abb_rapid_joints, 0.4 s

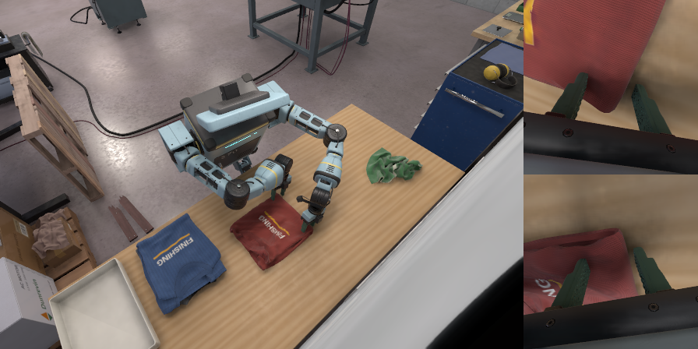R joints 110 -12 -105 96 -101 93 106, 337 83 35, 15 -25 -96, -6 97 -26, 56. L joints 108 29 -99 86 88 -63 -118, 561 100 30, 8 -25 -97, -8 96 -25, 56. Torso joints 417. Base. Camera 931 -373 1207, -51 32 -80, 56 83 -3
T_ROB_R: MoveAbsJ [109.8,-11.6,-105.5,96.5,-100.8,92.9,105.7], vmax, fine, tool0;
T_ROB_R: g_MoveTo 55.9;
T_ROB_L: MoveAbsJ [107.7,29.3,-98.8,86.1,88.2,-62.5,-118.5], vmax, fine, tool0;
T_ROB_L: g_MoveTo 56.3;
Set_torso [417.4];
Set_base [0.0,0.0,0.0];

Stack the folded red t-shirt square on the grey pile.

T_ROB_R: MoveAbsJ [109.6,-11.6,-105.7,96.4,-101.0,92.8,105.8], vmax, fine, tool0;
T_ROB_L: MoveAbsJ [107.4,29.0,-98.9,85.7,88.0,-62.4,-118.5], vmax, fine, tool0;
